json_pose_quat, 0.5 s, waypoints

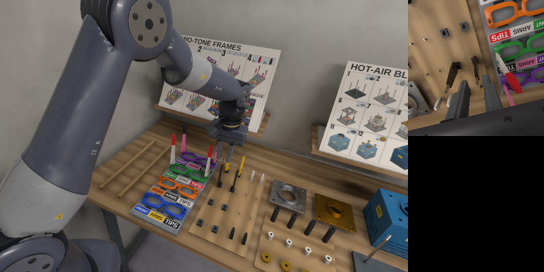R 360 -414 134, 0 0 -100, 56 83 0, 22. Camera -154 -221 568, 81 -19 -55, -18 -98 8
{"arm": {"position": [0.360, -0.414, 0.134], "rotation": [0.002, 0.292, 0.956, 0.000], "gripper": 0.022}}

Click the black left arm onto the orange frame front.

{"arm": {"position": [0.361, -0.414, 0.084], "rotation": [0.003, 0.292, 0.956, -0.001]}}
